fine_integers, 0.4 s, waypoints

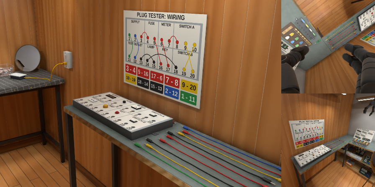R 586 -760 627, 24 20 -95, 42 86 28, 94, tips 0 -64 177, 15 52 178, -15 52 178. Base. Camera 244 -1148 546, 47 83 -30, 87 -49 1
58554,-75954,62712,6781,28435,3703,9371,0,-6394,17672,1517,5227,17799,-1517,5227,17799,0,0,0

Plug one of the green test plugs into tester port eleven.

65528,-73544,56879,9847,25763,5396,5905,0,-4836,17673,1517,3128,16061,-1517,3128,16061,-66,13,-6
